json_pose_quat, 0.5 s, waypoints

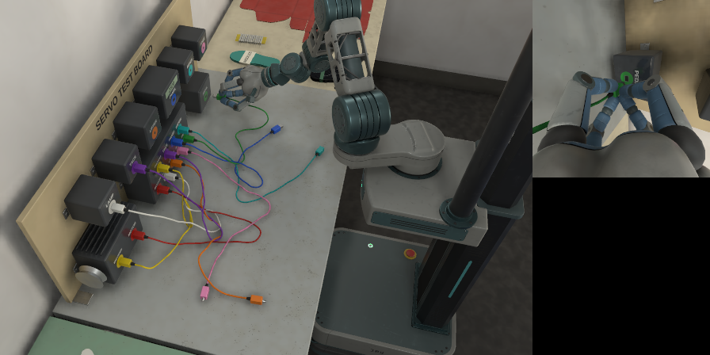R 643 -177 889, 85 3 -52, 36 -75 55, 9, tips 0 -21 155, 9 0 150, 0 7 150, -18 0 154. Base. Camera 223 992 1932, 15 -63 -76, -97 -24 1
{"arm": {"position": [0.643, -0.177, 0.889], "rotation": [0.161, 0.815, 0.311, 0.461], "gripper": 0.009, "thumb": [0.000, -0.021, 0.155], "index": [0.009, 0.000, 0.150], "middle": [0.000, 0.007, 0.150], "ring": [-0.018, 0.000, 0.154]}, "base": [0.000, 0.000, 0.000]}

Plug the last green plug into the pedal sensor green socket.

{"arm": {"position": [0.663, -0.175, 0.881], "rotation": [0.162, 0.815, 0.313, 0.461], "gripper": 0.000, "thumb": [0.000, 0.002, 0.142], "index": [-0.012, 0.000, 0.134], "middle": [0.000, -0.013, 0.134], "ring": [0.014, -0.001, 0.131]}}
